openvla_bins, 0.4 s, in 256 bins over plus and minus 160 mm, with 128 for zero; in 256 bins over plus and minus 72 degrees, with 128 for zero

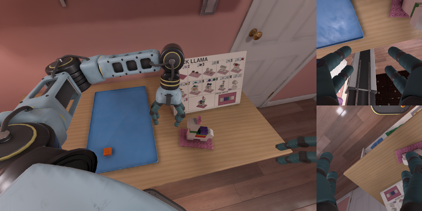R 356 139 302, 0 62 79, -88 -38 29, 112, tips 19 -66 131, 19 66 131, -19 66 131, -19 -66 131. L 32 51 494, -3 84 55, 99 8 -7, 57, tips 18 37 131, 19 -36 131, -19 -36 131, -19 36 131. Base. Camera 644, 0 -62 -79

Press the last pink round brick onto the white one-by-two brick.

128 128 128 128 128 128 255 128 128 128 128 128 128 128 128 128 128 128 128 97 132 125 127 129 128 136 128 128 128 128 128 128 128 128 128 128 128 128 128 128 128
